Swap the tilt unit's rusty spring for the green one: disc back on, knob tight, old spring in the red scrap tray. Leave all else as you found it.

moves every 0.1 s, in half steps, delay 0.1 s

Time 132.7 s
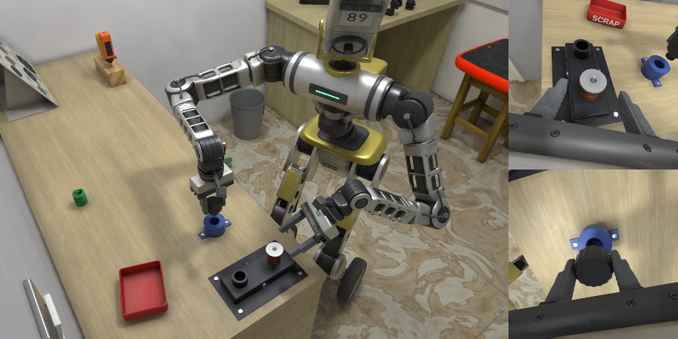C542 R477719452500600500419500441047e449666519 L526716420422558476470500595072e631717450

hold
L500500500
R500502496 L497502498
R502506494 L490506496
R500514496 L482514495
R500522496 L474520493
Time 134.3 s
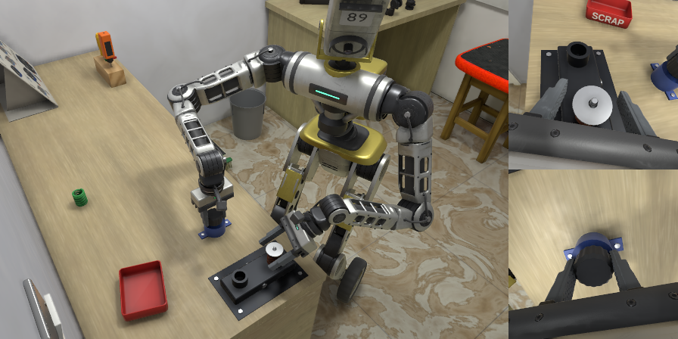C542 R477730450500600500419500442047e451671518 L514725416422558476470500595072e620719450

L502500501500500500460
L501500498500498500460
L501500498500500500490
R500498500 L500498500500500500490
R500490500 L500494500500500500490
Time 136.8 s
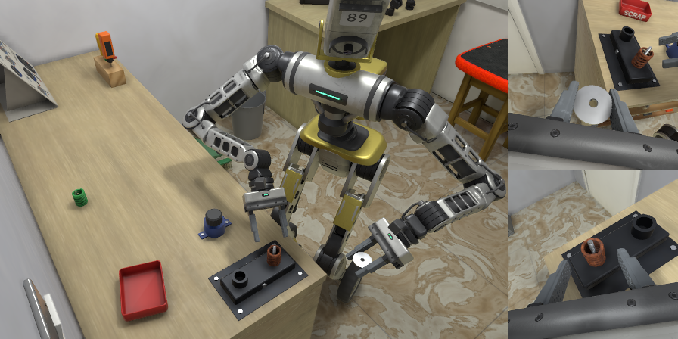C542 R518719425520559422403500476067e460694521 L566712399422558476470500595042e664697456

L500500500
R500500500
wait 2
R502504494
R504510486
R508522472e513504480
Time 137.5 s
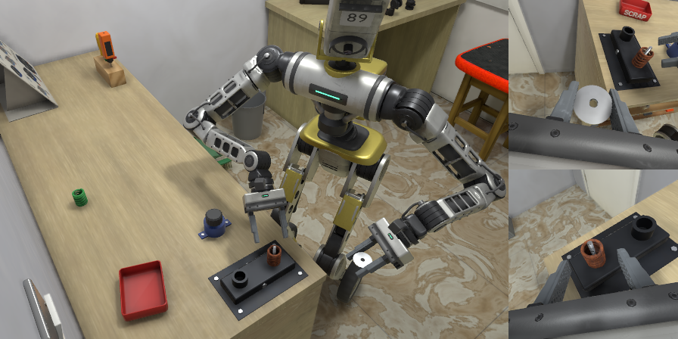C542 R518719424520558421403500476067e460695522 L566712399423558475470500595042e664697456

R510530461e520508472
R512530455e525512468
R512530458e525512471
R510522469e518508478 L500500500
R505514482e512504489
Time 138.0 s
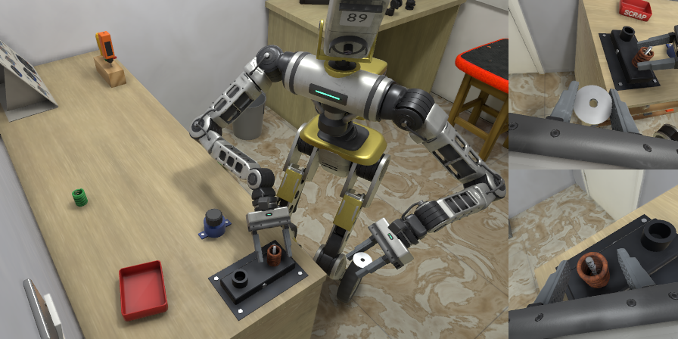C542 R521727413520558421403500476067e466697515 L566712399423558475470500595042e664697456

R501506491e505502496
Re501500498
hold
R500500500500500500460
R499500502500500500460
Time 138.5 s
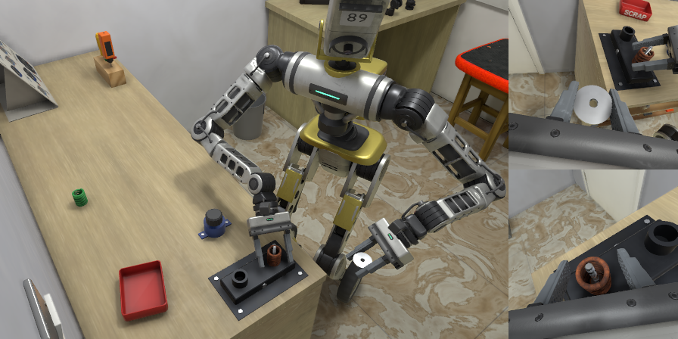C542 R521728411520558421403500476067e467698513 L566712399422558475470500595042e664697456

R500500500500500500460
R500500500500500500463
R500498500
R500490500
R500478500
R500460500
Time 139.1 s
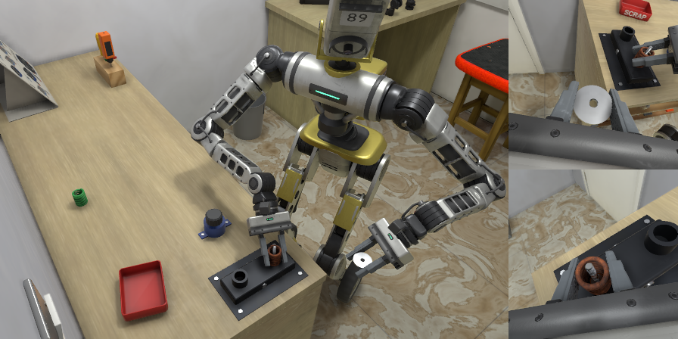C542 R521728411520558421403500476036e467697513 L566712399422558475470500595042e664697456

R500442500
R500430500e486468484
R498430499500502500500e486466484
R488446497500506500500e489474488
R475464494500508500500
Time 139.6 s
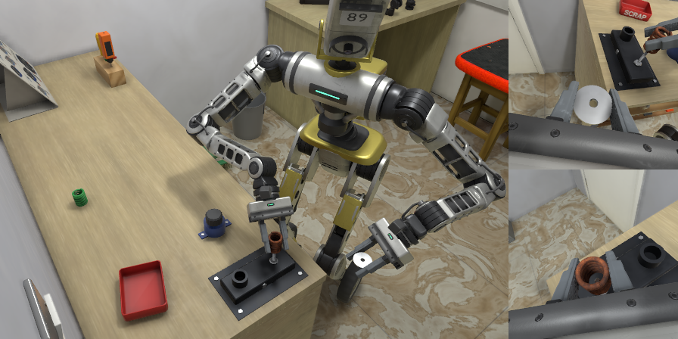C542 R521714411519558421403500476036e464691509 L566712399422558475470500595042e664697456

R451482488500514500500
R428496483500518500500
R407506479497520501500
R398508478497522501500
R395508476500522500500
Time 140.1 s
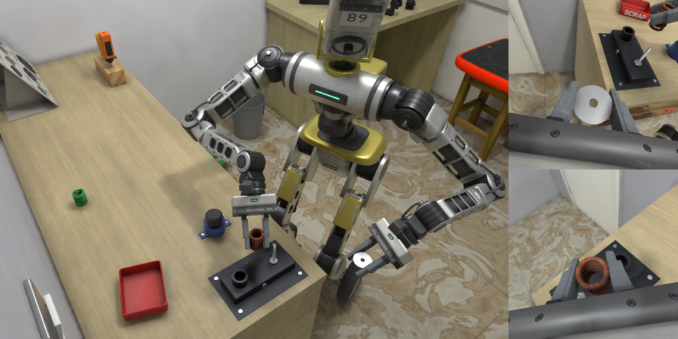C542 R505708408508558419401500490036e461688512 L566712399422558475470500595042e664697456

R395506476500520500500
R393506478500520500500e489484507
R395506476500522500500e490482501
R395506476500522500500
R393508478500520500500
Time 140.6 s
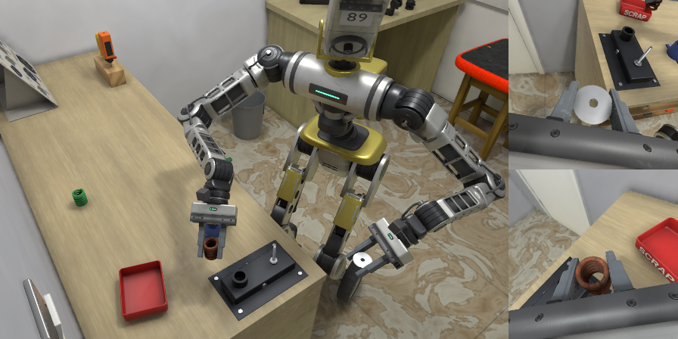C542 R479710402494558419400500508036e458685514 L566712399422558475470500595042e664697456

R393506478499520502500
R396508477499522502500
R398508478500522500500
R402512479500520500500
R416526483500520500500
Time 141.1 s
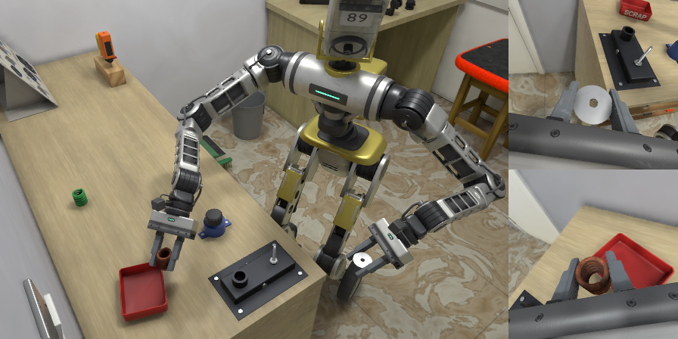C542 R447713395476558422404500529036e459682510 L566712399423558475470500595042e664697456

R436538488499518502500
R462540493499512502500
R483536497500508500500
R494520498
R500508500
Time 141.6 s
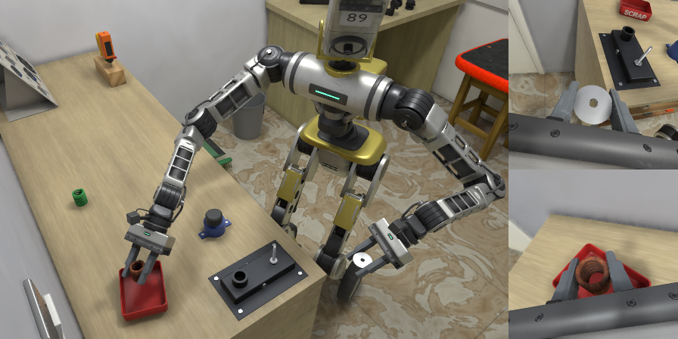C542 R432722392465558426409500542036e463683504 L566712399423558475470500595042e664697456

hold
hold
hold
R501506498
R501514498
R504526498
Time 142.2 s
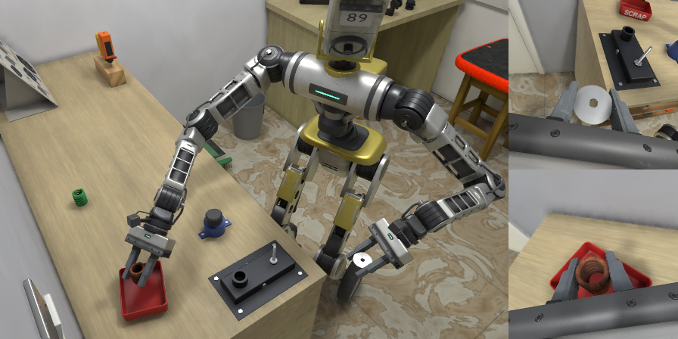C542 R432723392465558426410500543036e464684503 L566712399422558475470500595042e664697456

R505536496
R503542495
R502540497
R504530498
R501518498500500500518
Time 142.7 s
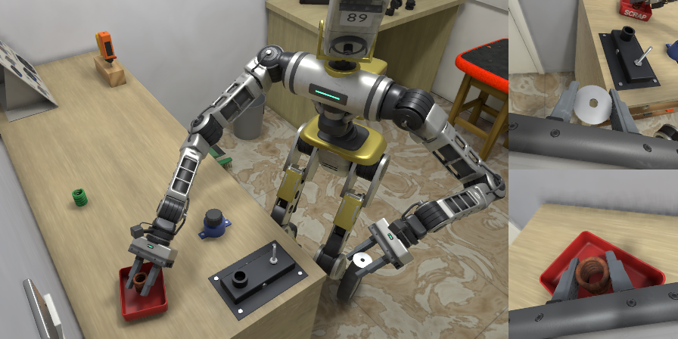C542 R433733391465558426410500543036e468687501 L566712399423558475470500595042e664697456

hold
R500502500
hold
R500500500
R501490503
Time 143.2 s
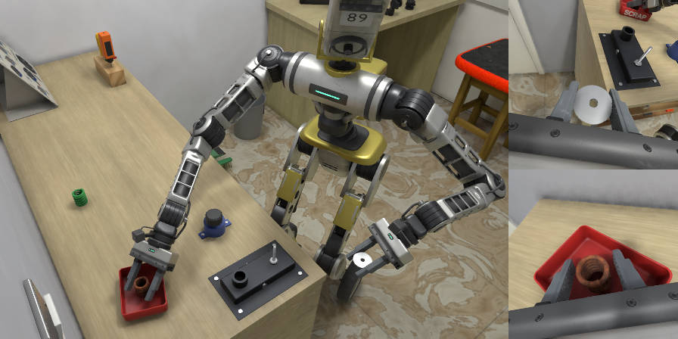C542 R433735391465558426409500543054e469687500 L566712399422558475470500595042e664697456

R502478504
R503458507
R504440509
R497436517500504500500
R490444527500508500500
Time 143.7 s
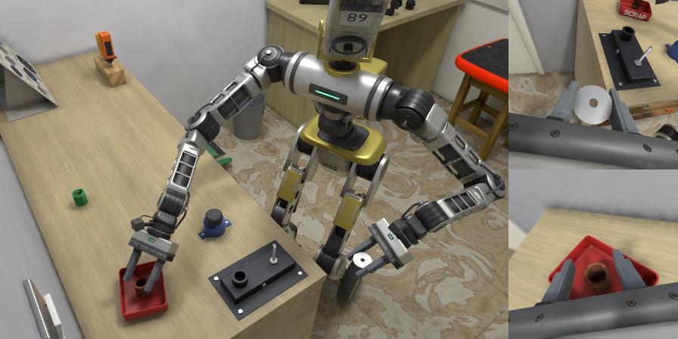C542 R433725393465558426410500543054e465686503 L566712399422558475470500595042e664697456

R475460543500512500500e466488540
R460478560500516500515
R447490573500518500500
R441498583500518500500
R436500587500518500500
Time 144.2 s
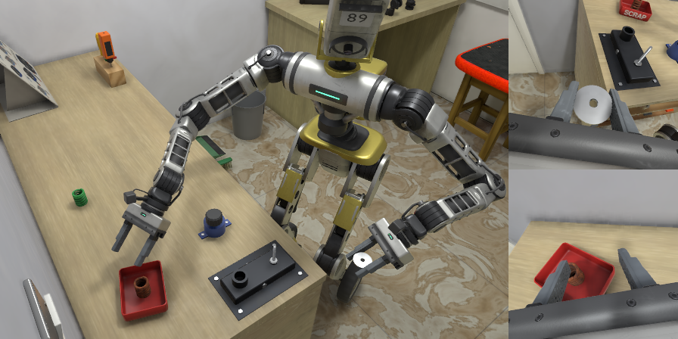C542 R424717408455558432417500555069e456684516 L566712399422558476470500595042e664697456

R436500587500518500500
R437500585500518500500
R437500588500518500500
R437500588500520500500
R437500588500520500500e486482560
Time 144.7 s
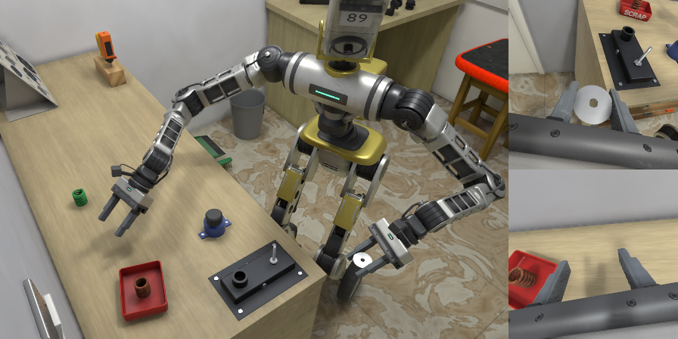C542 R406717432444557441427500569069e450684535 L566712399422558475470500595042e664697456

R438500587500518500500
R437500588501518498500
R437500588501518498500
R437500588502518501500
R437502588502518501500
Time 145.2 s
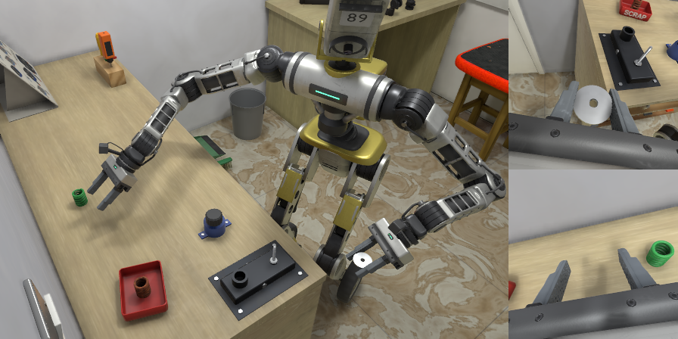C542 R389717457435558452441500580069e448679551 L566712399422558475470500595042e664697456

R440504585500520500500
R448516576500520500500
R455530564500518500500
R469538542500512500500
R483538523500508500500
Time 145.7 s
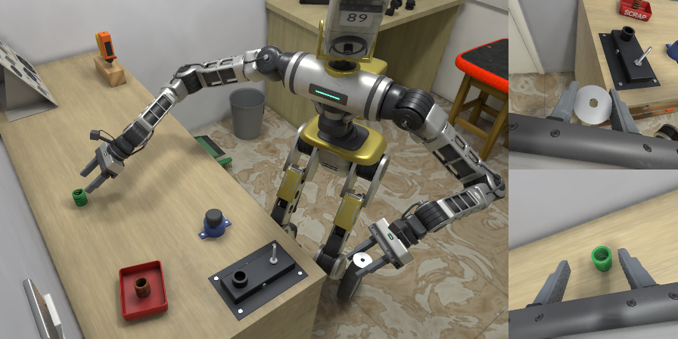C542 R376721476428558463454500589069e448676560 L566712399422558475470500595042e664697456

R495528508
R499514502500502500500
hold
hold
hold
R495506497
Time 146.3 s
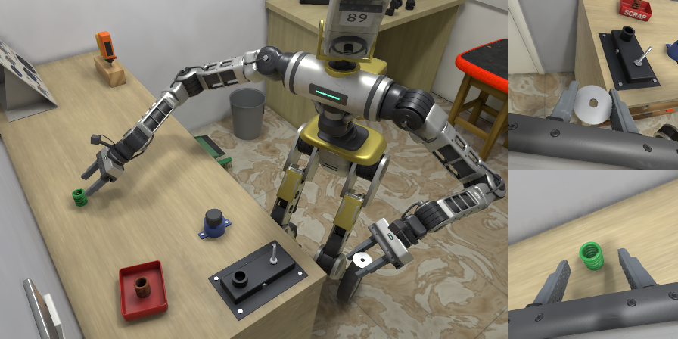C542 R373727479426558466458500591069e449679559 L566712399422558475470500595042e664697456

R488512493
R478520486
R470528481e499512457
R464532478
R463530479
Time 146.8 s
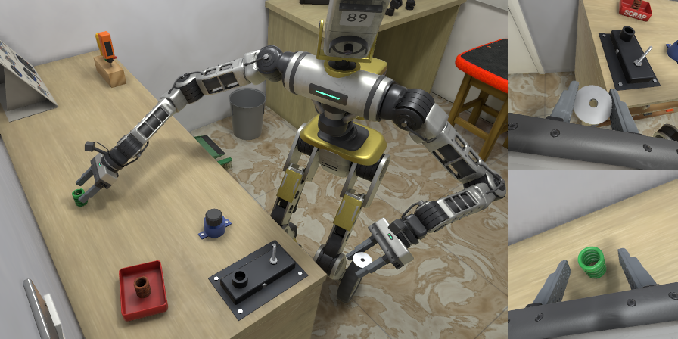C542 R368732476426558466458500591069e449681553 L566712399423558475470500595042e664697456

R475522484
R486512491
R495504497
hold
hold
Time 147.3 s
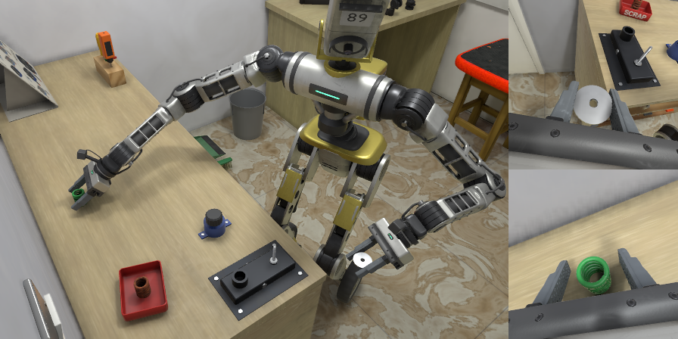C542 R363736473426558465457500590069e450684544 L566712399422558475470500595042e664697456

R499500502500500500460
R499500502500500500460
R500500500500500500460
R500500500500500500490
R500498500500500500490
R500490500500500500490
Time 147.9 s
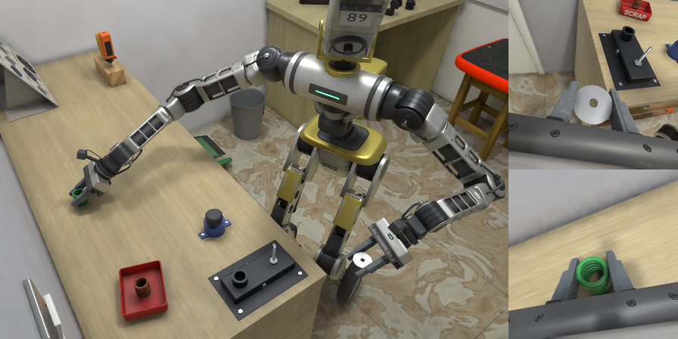C542 R363736473426558465457500590037e450684544 L566712399422558475470500595042e664697456

R500478500
R500454500
R501434498
R504418498500498500500
R510414495500494500500
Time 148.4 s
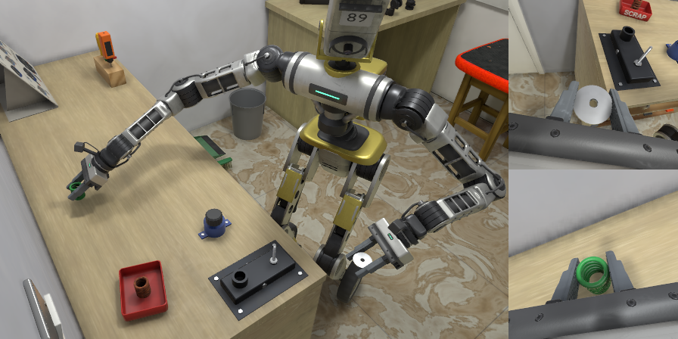C542 R363727473426558466458500591037e448680547 L566712399422558475470500595042e664697456

R529422488500486500500
R550440477500478500500
R572462468500474500500
R590482462500472500500
R598494460500472500500
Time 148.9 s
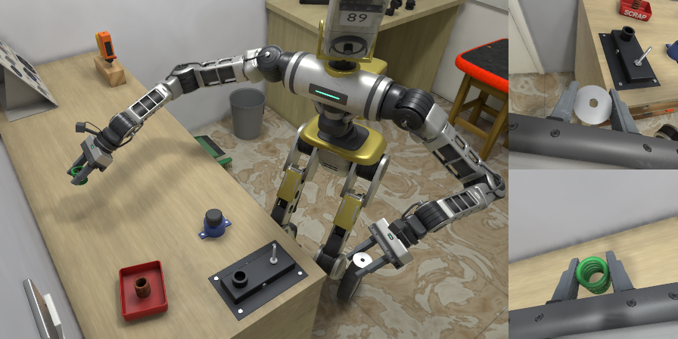C542 R374709468432558455445500583037e446673556 L566712399422558475470500595042e664697456

R599500459500472500500e502492520
R602502458500470500500e500492514
R603502456498470499500e501496510
R602500458498472499500
R601500460500472500500
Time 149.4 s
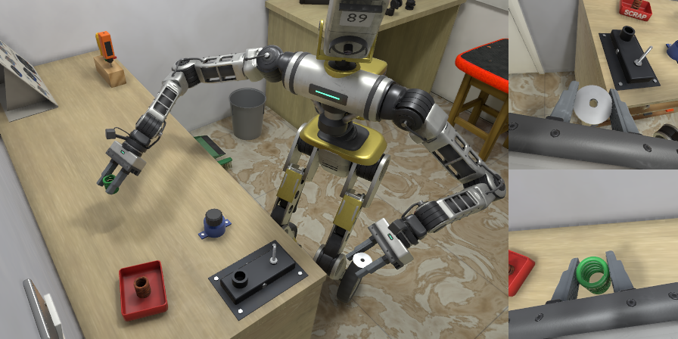C542 R401708457447558438424500565037e447671561 L566712399422558475470500595042e664697456

R604502459501470498500
R604500459501470498500
R603500461500472500500
R603500461500472500500
R603502461500472500500e498510473
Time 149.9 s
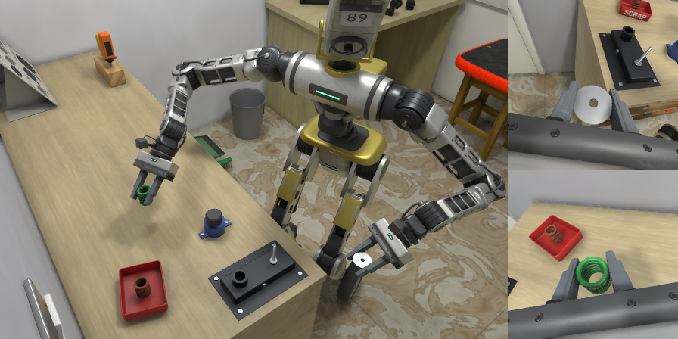C542 R429708446465558426410500543037e447674558 L566712399422558475470500595042e664697456

R603500461500472500500
R603498461500470500500
R603500463500470500500
R603500463500472500500
R603500463500472500500
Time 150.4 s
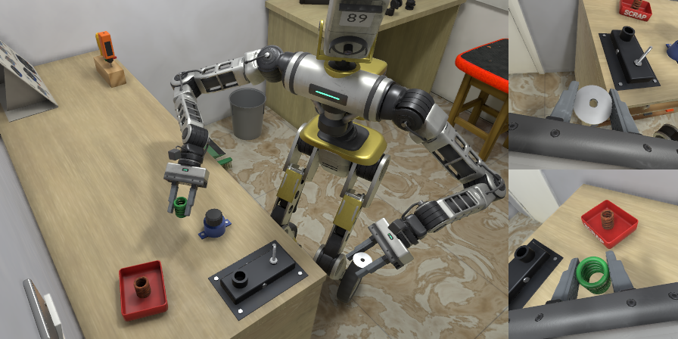C542 R458708435486558420401499516037e447678549 L566712399423558475470500595042e664697456

R603500463498472499500e508512446
R603500463499472497500
R603498463501470498500
R603500463500470500500
R602500465500472500500
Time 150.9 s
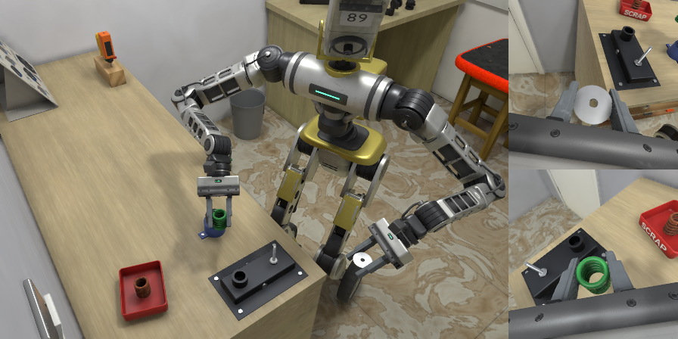C542 R486708424509558419401500489037e450683534 L566712399423558475470500595042e664697456

R602498465500472500500e523506434
R600498466500472500500e525500433
R595500470500472500500e527500439
R577500475500474500500e522496450
R558500482500476500500e515490462
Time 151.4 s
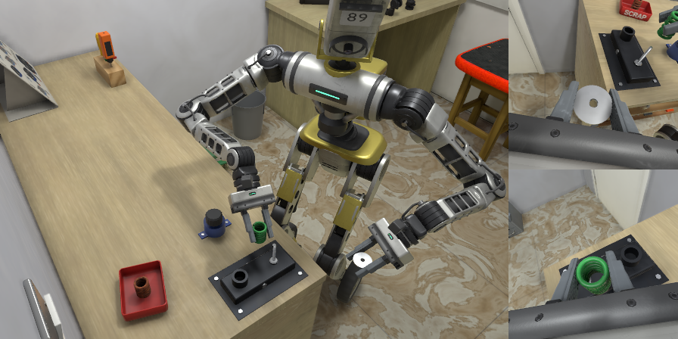C542 R514709415530558424407500463037e457685516 L566712399423558475470500595042e664697456

R532498490498484499500
R514498497
R504498500500498500500
hold
hold
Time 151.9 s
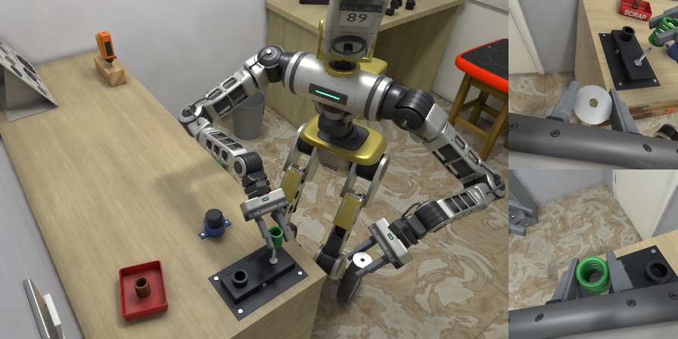C542 R523708412539558429412500452037e459683510 L566712399422558475470500595042e664697456

R498508499
R498518499
R500536500
R499552502
R501560503
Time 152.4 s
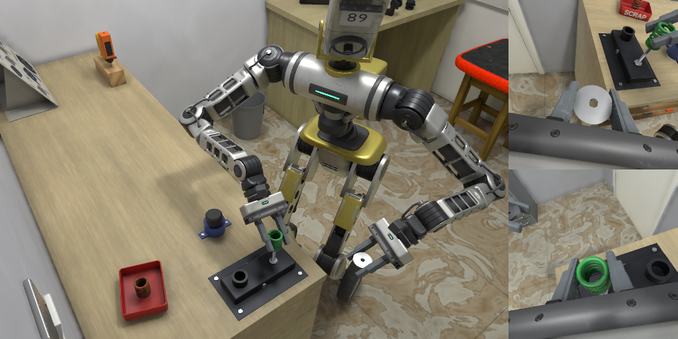C542 R522713412539558429412500452037e460685511 L566712399422558475470500595042e664697456

R500558500
R500548500
R499536502
R499522502
R500512500
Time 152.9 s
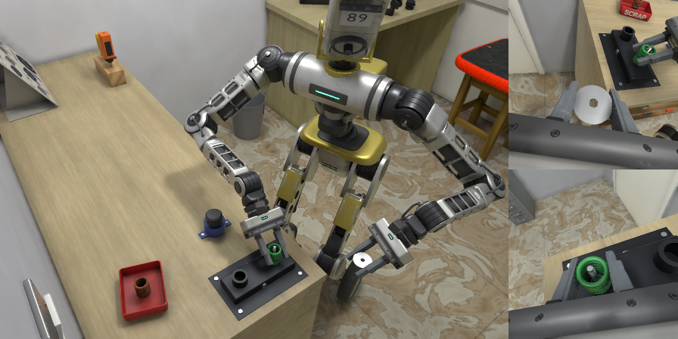C542 R523727412539558429412500452037e463692513 L566712399422558475470500595042e664697456

hold
hold
R500504500500500500523
hold
hold
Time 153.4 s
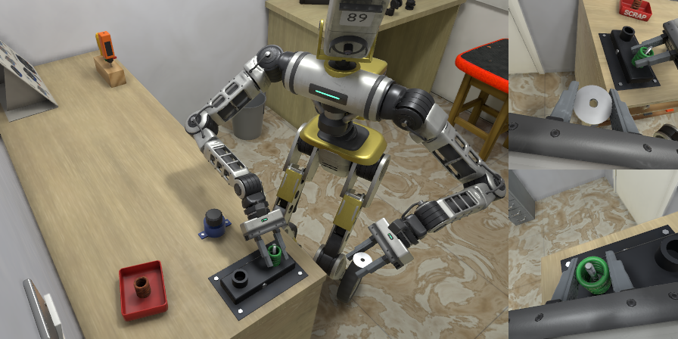C542 R523728412539558429412500452051e463692513 L566712399422558475470500595042e664697456

hold
R499498502
R497492505 L489500503
R493482512500500500510 L474500507
R486466522 L453498515
R481454530502500501500e470470521 L434500522
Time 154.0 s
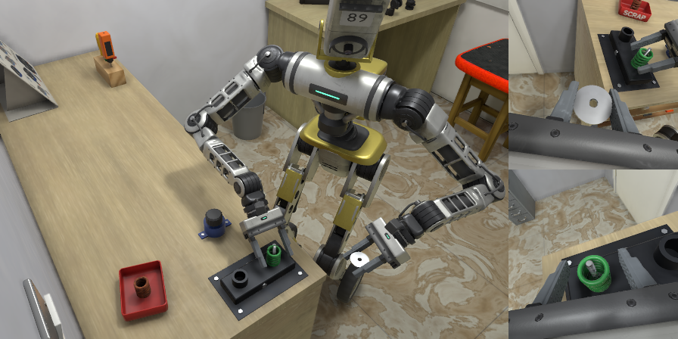C542 R522726414539558429412500452070e462692514 L564712400423558475470500595042e663698455

R477452537507498504500 L417500526
R469462542515494510500 L406500529
R459478543523492517500 L400500531
R450492542528490520500 L400500531
R445500543529488521500 L401500530
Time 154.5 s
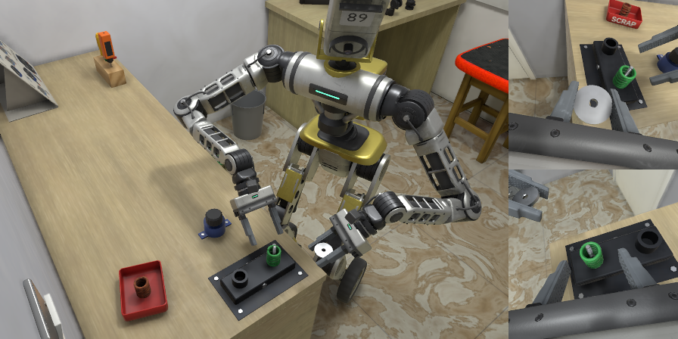C542 R514716424536568436414498449070e454681519 L541712407423558475470500595042e645708446

R439504544530488524500 L404500529
R436506545530488524500 L416502528
R436504545530490524500 L434508522
R435504544528490523500 L458524514
R436502545529488521500 L479536508
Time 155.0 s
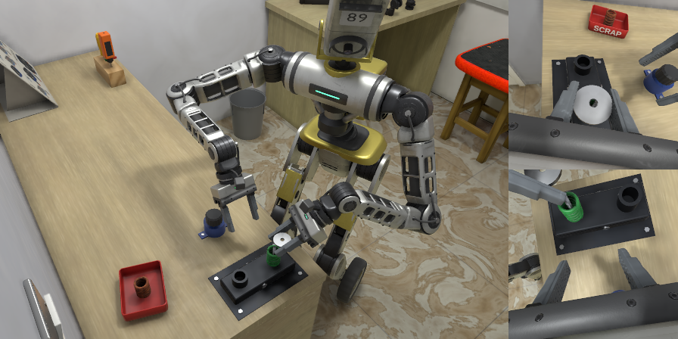C542 R497717436525589462421496439070e449670521 L517713415423558475470500595042e621716444

R435502547531490522500 L491538504
R436502545530490524500 L497534501
R445502539528490523500 L501528498
R458502530527490522500 L503520499
R474500519521492516500 L500518500
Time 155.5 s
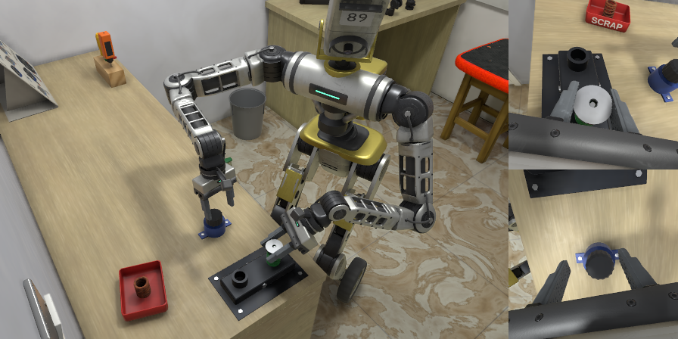C542 R480717448508599490428498431070e448663521 L514722416422558475470500595042e620718448

R486500510511496509500 L500512500
R494500506
R497500501502500501500
Re502492494
hold
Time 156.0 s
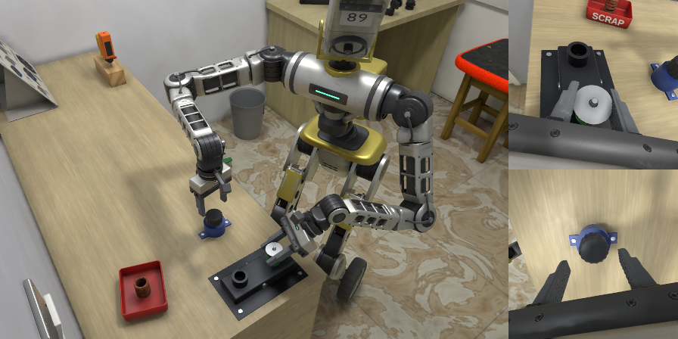C542 R476717451500600500431500428070e449661518 L514725416422558475470500595042e621718449

hold
hold
R500508500 L500500500500500500526
R500516500
R500530500
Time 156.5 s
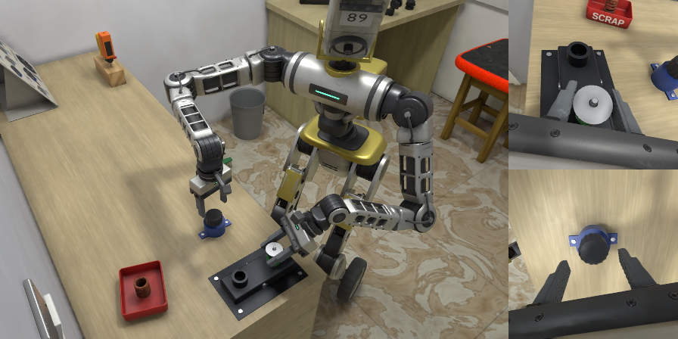C542 R476719451500600500431500428070e449661518 L514725416422558475470500595063e621718449

R501540498
R501544498
R500542500
R500528500
R500516500
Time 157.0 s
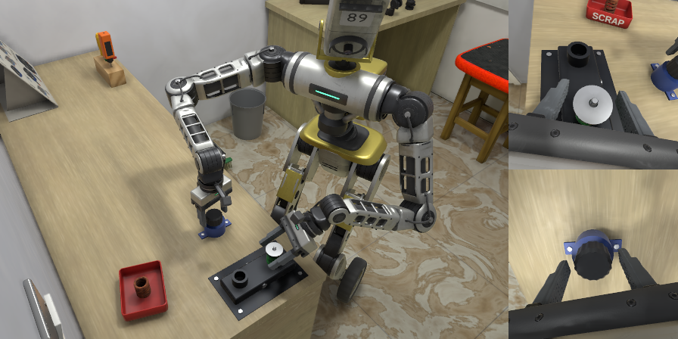C542 R476729451500600500431500428070e450665518 L514725416423558475470500595068e621718449

hold
R500502500
R500500500500500500460
R500500500500500500460
R500500500500500500460
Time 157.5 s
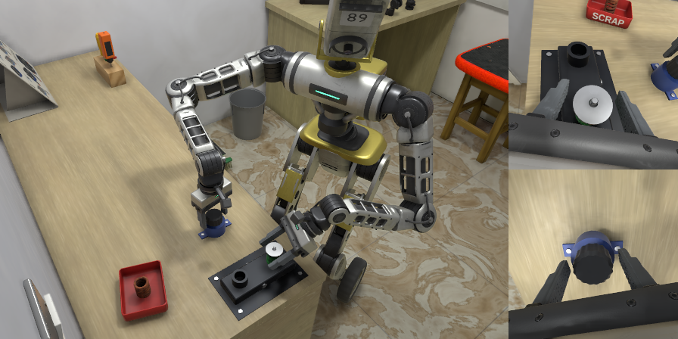C542 R476730451500600500431500428055e450666518 L514725416423558475470500595068e621718449

R500500500500500500460
R500498500500500500490
R500490500500500500490 L506496502
R501476498500498500490 L516488505
R500454500500492500500 L532478506
R501434498500484500500 L548470507
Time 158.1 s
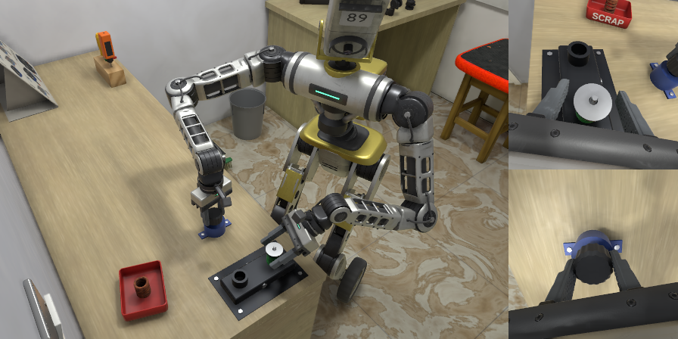C542 R476728451500600500431500428048e450665517 L515724416423558475470500595068e622718449

R510422492500472500500 L564470500e556486502
R521422485500464500500 L574474488
R540438471500462500500 L585480473
R555458457500462500500 L591484465
R570478445500462500500 L592488459
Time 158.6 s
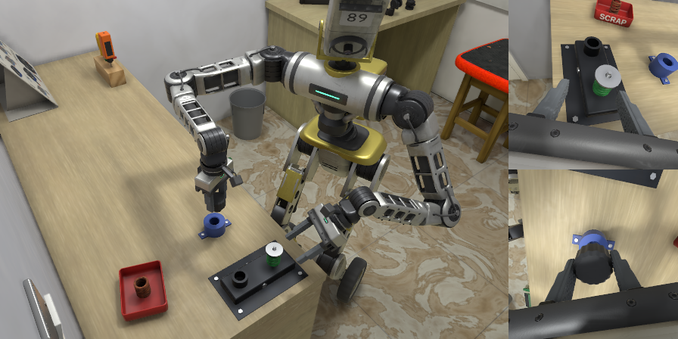C542 R481709447500600500452500412048e451657513 L533717414423558475470500595068e639712448

R581492440500462500500 L593490457
R584500437498460499500 L593490457
R583500436498460499500 L587488460
R582500438498462499500 L570490468e547454520
R581500440499462502500 L551494475
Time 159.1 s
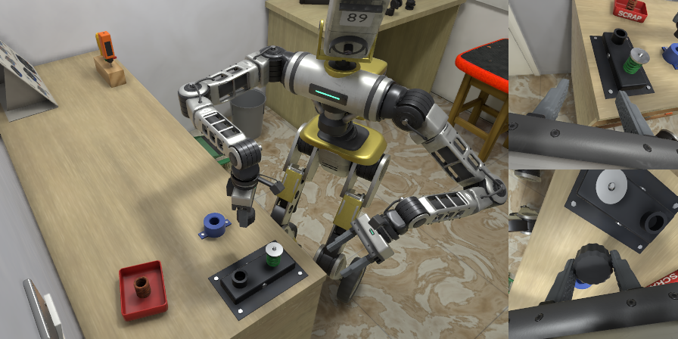C542 R502707431500600500488501401048e465656493 L559713403422558475470500595068e663694451

R568502448499462502500 L530496486
R553506458498462499500 L513498494
R533508474498470499500 L504500498
R517510487500478500500
hold
